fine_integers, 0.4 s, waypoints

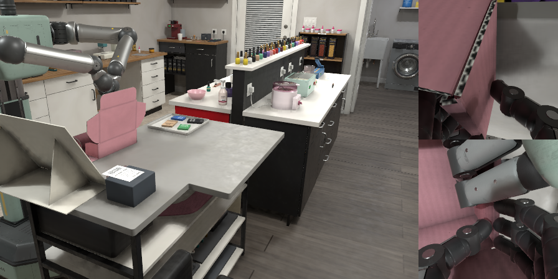R 605 83 81, 13 40 -91, 4 91 41, 1, tips 0 -6 143, 23 15 145, 0 13 147, -23 11 147. L 567 105 34, 48 -26 -84, 21 96 -18, 4, tips 0 10 143, 23 -13 145, 0 -12 146, -23 -12 146. Base. Camera 1583 -1079 588, -41 84 -36, 90 44 1
60476,8258,8142,1060,29504,6266,66,0,-554,14284,2303,1469,14517,0,1282,14713,-2303,1134,14677,56680,10464,3400,2106,25896,-3152,431,0,968,14292,2303,-1278,14466,0,-1233,14597,-2303,-1214,14566,0,0,0

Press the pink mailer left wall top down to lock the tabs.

60409,7619,6062,1137,29661,5687,27,0,-540,14272,2303,1181,14594,0,708,14581,-2303,561,14533,56586,10621,2134,2121,25982,-3126,22,0,612,14211,2303,-1033,14371,0,-827,14494,-2303,-454,14238,0,-5,1
